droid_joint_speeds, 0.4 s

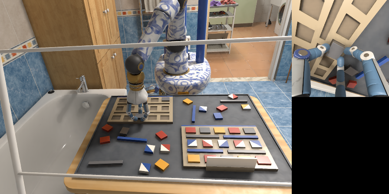R joints -4 37 -32 102 23 48 -38, 500 -166 40, -1 -3 -100, 100 1 -1, 29, tips 0 -35 147, 14 9 147, -14 9 146. Torso joints 471. Base. Camera 1232 -4 593, -84 -14 -52, -12 99 -8

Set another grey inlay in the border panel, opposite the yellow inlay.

[0.00, 0.01, 0.01, 0.00, 0.00, -0.01, 0.00, 0.90, 0.000, -0.015, 0.003, 0.004, 0.008, 0.002, -0.003, 0.006, 0.001, 0.000, 0.000, 0.000, 0.000]
